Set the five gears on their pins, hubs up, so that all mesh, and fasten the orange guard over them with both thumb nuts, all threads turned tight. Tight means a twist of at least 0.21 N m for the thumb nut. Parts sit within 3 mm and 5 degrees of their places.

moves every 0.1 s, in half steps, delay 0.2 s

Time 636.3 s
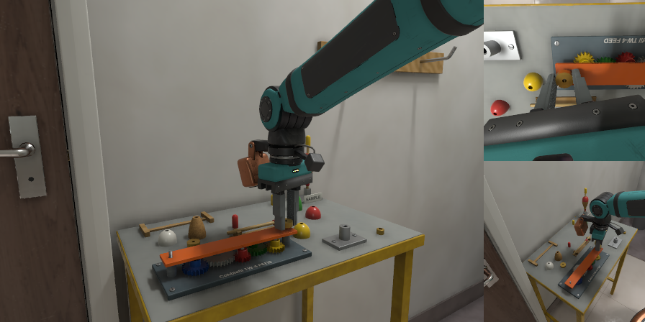C511 R520564403500600499408500460026

R500498498502642500500
R500498498502644500500
R500498498502644500500
R500498498500644500500
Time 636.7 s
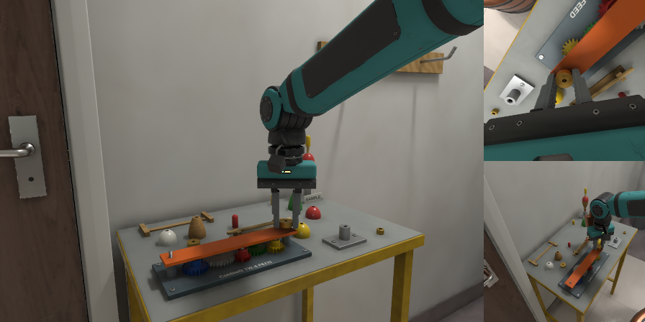C511 R520564403500600500405500530026

R500498498500642500500
R500498498500642500500
R500498498500642500500
R500498498500642500500
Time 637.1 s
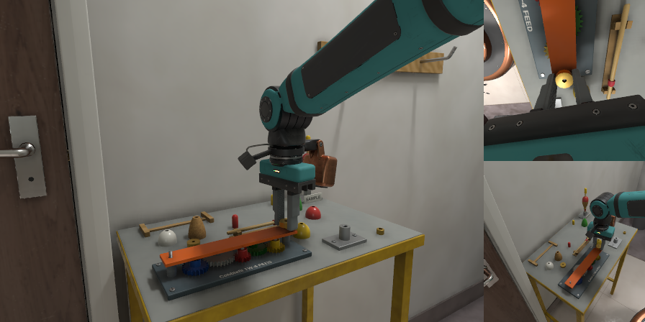C511 R520564403500600500458500591026

R500498498500642500500
R500498498500642500500
R500498498500634500500
R500498498502596500500
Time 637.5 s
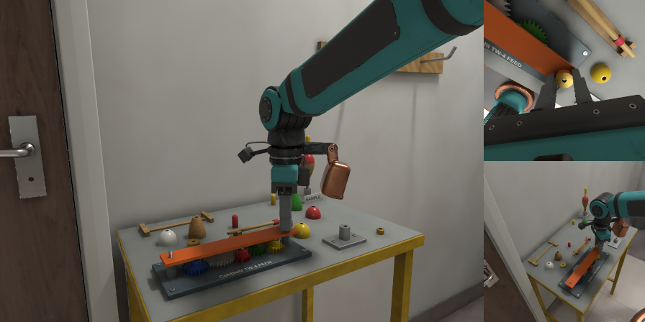C511 R520564403500600500538500593026

R500496498502552500500
hold
hold
hold
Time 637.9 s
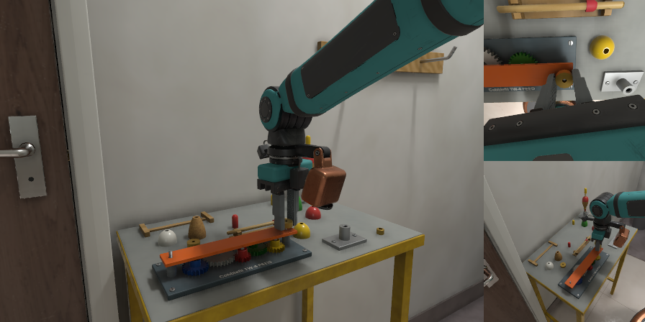C511 R520564403500600500579500562026

R500496498500500500500
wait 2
R500496498500500500510
hold
R500498498
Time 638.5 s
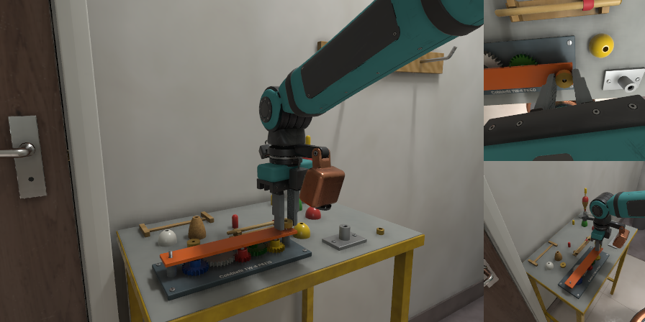C511 R520564403500600500580500561036

hold
R502498498500476500500
R502498498500432500500
R502498498500392500500
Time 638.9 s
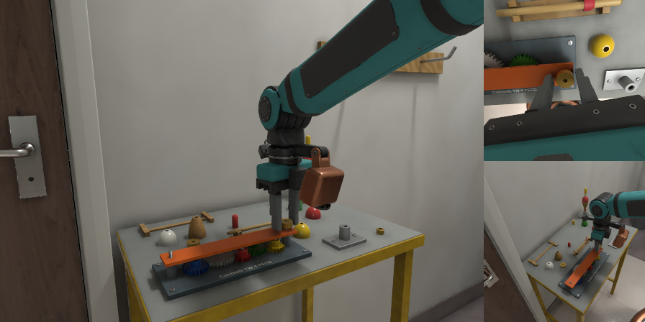C511 R520564403500600500579500561036

R502498498500368500500
R502498498500360500500
R502496498500358500500
R500496498500360500500
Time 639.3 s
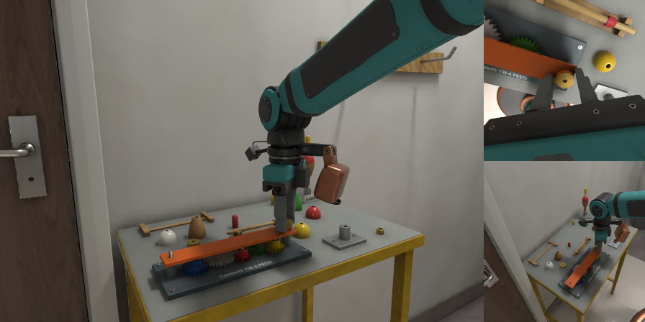C511 R520564403500600500531500595036

R500496498500360500500
R500498498500360500500
R502498498500358500500
R502498500500358500500
